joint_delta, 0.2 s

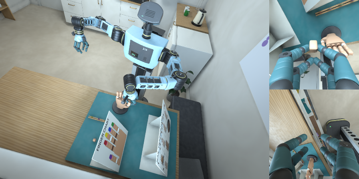R joints 109 120 -84 129 -78 102 19, 283 -442 290, 17 13 -98, -98 15 -15, 31, tips 19 -24 131, 19 24 131, -19 23 131, -19 -24 131. L joints 102 28 -93 82 -75 104 -39, 487 132 280, -16 9 -98, -7 -99 -8, 11, tips 19 12 130, 19 -15 130, -19 -5 130, -19 4 130. Torso joints 759. Base. Camera 970 275 1051, -59 -17 -79, -45 88 15

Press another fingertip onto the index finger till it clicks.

R500501499500500499499501t500499500i500500500m500500500r500500500 L526446441498532514273489t500476487i501541469m500538469r500462468
